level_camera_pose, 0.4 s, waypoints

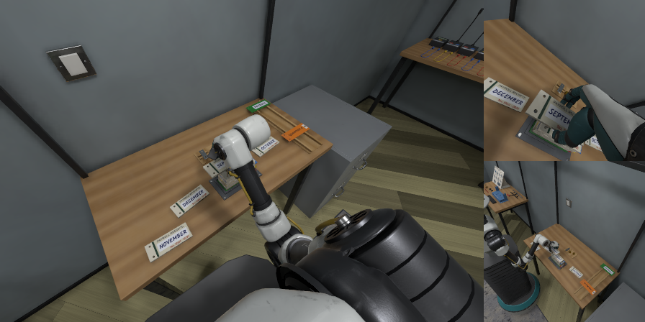R -44 510 426, 0 100 0, -63 0 78, 52, tips 14 13 124, 24 79 126, 6 79 126, -10 43 56, -22 41 51. Base. Head -34 49. Camera 661, 2 77 64, 100 -3 0
R489628357500600500437500578052t500500500i500500500m500500500r500500500l500500500 B500500500 E500500

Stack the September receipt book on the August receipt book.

R501627367500600500437500578037t500512499i500495500m500495499l500501499
